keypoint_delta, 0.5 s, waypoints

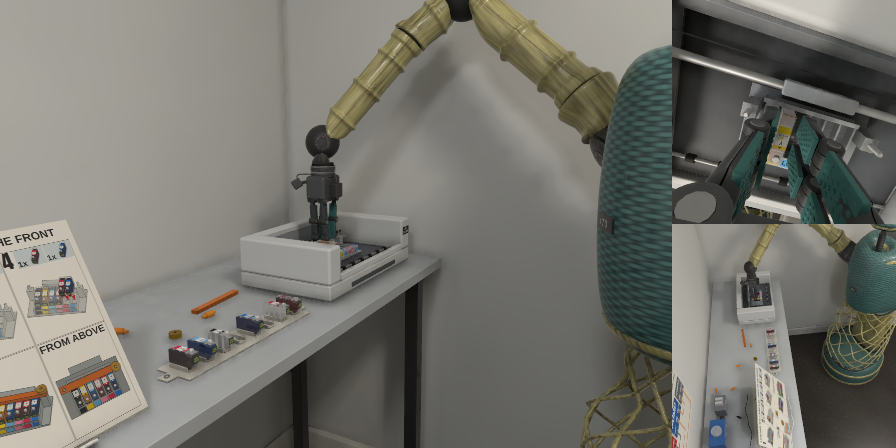R -37 295 1378, -1 100 -1, 52 1 86, 21. Base. Camera 409, 0 20 98, 100 2 0

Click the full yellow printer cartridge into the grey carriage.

R499499499513501520492501484 B500500500
